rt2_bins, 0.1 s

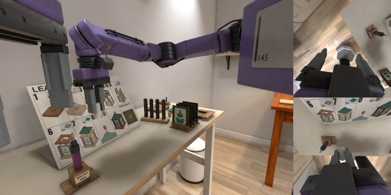R 595 -114 194, -1 0 -100, -54 -84 0, 21. L 561 176 277, 0 0 -100, 0 -100 0, 94. Base. Camera 442 328 319, -1 -98 -22, -100 2 -5

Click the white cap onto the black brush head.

0 135 140 128 128 129 137 254 128 128 128 128 128 128 0 128 128 128
